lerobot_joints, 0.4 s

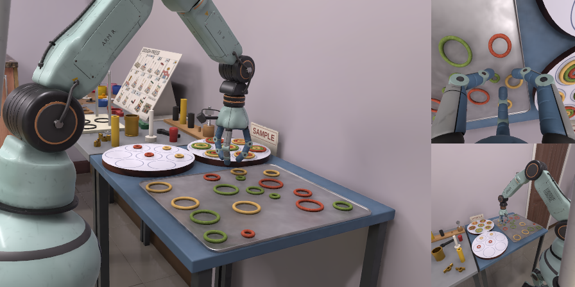R joints -4 25 99 0 47 -32, 487 37 63, -1 1 -100, 81 59 0, 36, tips 0 -26 146, 22 13 146, -23 13 146. Torso joints 255. Base. Camera -294 -832 419, 62 74 -26, 78 -63 5
{"j1.pos": -3.9, "j2.pos": 25.3, "j3.pos": 98.8, "j4.pos": 0.2, "j5.pos": 47.3, "j6.pos": -32.4, "grip.pos": 25, "thumb_x.pos": 0.0, "thumb_y.pos": -26.2, "thumb_z.pos": 146.4, "index_x.pos": 22.4, "index_y.pos": 13.0, "index_z.pos": 146.4, "middle_x.pos": -22.6, "middle_y.pos": 12.8, "middle_z.pos": 146.4, "t1.pos": 254.9, "forward.pos": 0.0, "left.pos": 0.0, "turn_left.pos": 0.0}

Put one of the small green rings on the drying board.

{"j1.pos": -0.2, "j2.pos": 29.5, "j3.pos": 96.0, "j4.pos": 0.6, "j5.pos": 46.0, "j6.pos": -42.3, "grip.pos": 26, "thumb_x.pos": 0.0, "thumb_y.pos": -26.3, "thumb_z.pos": 146.3, "index_x.pos": 22.4, "index_y.pos": 13.1, "index_z.pos": 146.3, "middle_x.pos": -22.7, "middle_y.pos": 12.9, "middle_z.pos": 146.3, "t1.pos": 254.9, "forward.pos": 0.0, "left.pos": 0.0, "turn_left.pos": 0.0}
